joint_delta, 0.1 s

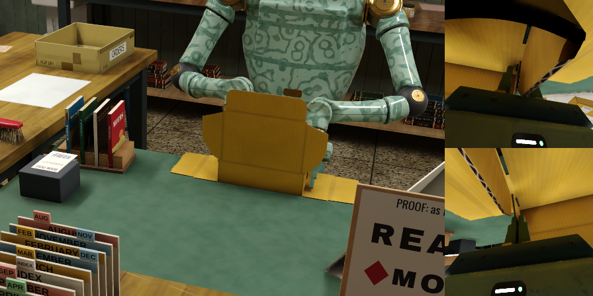R joints 29 25 -50 109 33 -97 84, 498 -133 54, 61 -1 -79, 2 100 0, 2. L joints 42 28 -70 102 37 -89 93, 496 107 21, 58 -2 -82, 4 100 0, 26. Torso joints 359. Base. Camera 2109 259 839, -88 -22 -41, -26 96 5

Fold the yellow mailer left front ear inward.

R501499499496497503499501 L500496497477489526490497 B500500500
